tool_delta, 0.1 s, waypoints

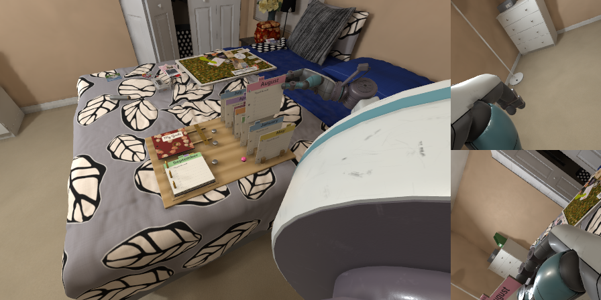R 205 331 653, -94 1 -34, -34 0 94, 0, tips 21 50 153, 33 68 154, 9 67 154. L -712 223 -62, 0 100 0, 87 0 -50, 119, tips 22 14 152, 30 -130 154, 6 -130 154. Base. Head -60 45. Camera 1298, 0 71 71, 100 0 0

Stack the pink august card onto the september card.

R534502522500500500500t502517494i499492498m499492496 L500500501 B500499500 E501500
